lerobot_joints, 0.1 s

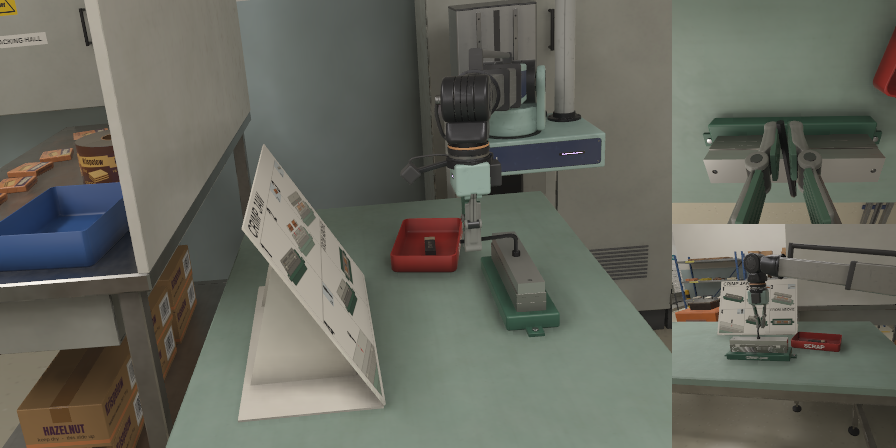R joints 16 99 208 207 0 -98 74, 885 -239 108, 1 0 -100, -100 0 -1, 7. Torso joints 534. Base. Camera 2011 -414 557, -94 -3 -34, 0 100 -9
{"j1.pos": 16.1, "j2.pos": 98.7, "j3.pos": 207.9, "j4.pos": 206.7, "j5.pos": 0.4, "j6.pos": -97.9, "j7.pos": 73.9, "grip.pos": 7, "t1.pos": 533.9, "forward.pos": 0.0, "left.pos": 0.0, "turn_left.pos": 0.0}

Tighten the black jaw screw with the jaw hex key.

{"j1.pos": 16.3, "j2.pos": 99.0, "j3.pos": 193.9, "j4.pos": 192.7, "j5.pos": -0.2, "j6.pos": -99.0, "j7.pos": 93.1, "grip.pos": 0, "t1.pos": 533.8, "forward.pos": 0.0, "left.pos": 0.0, "turn_left.pos": 0.0}
